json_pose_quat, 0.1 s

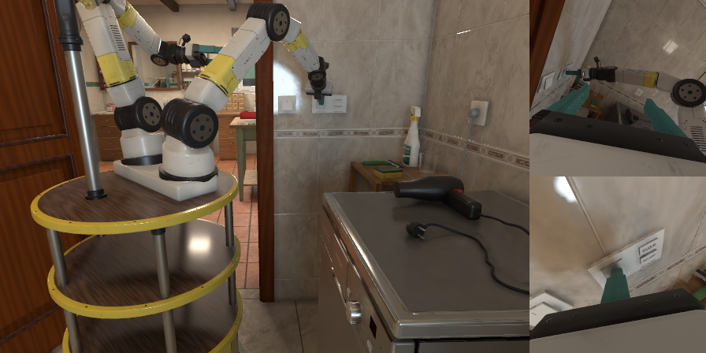R 874 -44 1114, 75 40 -53, 44 -90 -6, 0. L 439 115 1299, 61 -79 -7, -73 -60 32, 110. Camera -410 -929 1193, 69 67 -28, 70 -72 -1
{"right": {"position": [0.874, -0.044, 1.114], "rotation": [0.133, -0.854, -0.183, -0.468], "gripper": 0.000}, "left": {"position": [0.439, 0.115, 1.299], "rotation": [0.394, 0.701, -0.211, 0.556], "gripper": 0.110}}

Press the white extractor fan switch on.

{"right": {"position": [0.874, -0.043, 1.114], "rotation": [0.134, -0.854, -0.183, -0.469]}, "left": {"rotation": [0.393, 0.700, -0.211, 0.557]}}
